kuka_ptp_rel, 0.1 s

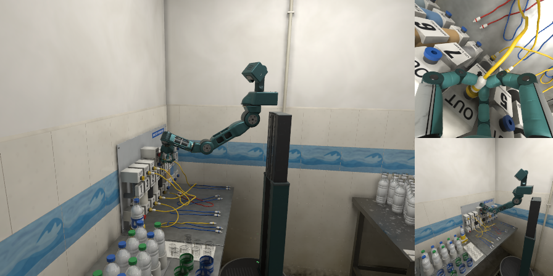R joints -4 52 60 -58 -104 -102, 634 -96 319, 6 -26 -96, 4 96 -26, 10, tips 0 -20 137, 10 6 136, -8 5 137. Torso joints 827. Base. Camera 464 1672 849, -6 -98 -20, -100 6 1

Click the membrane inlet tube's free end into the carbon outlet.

PTP_REL {A1 -0.01, A2 -0.24, A3 0.56, A4 -0.07, A5 -0.16, A6 -0.26}
GRIP(0.0)
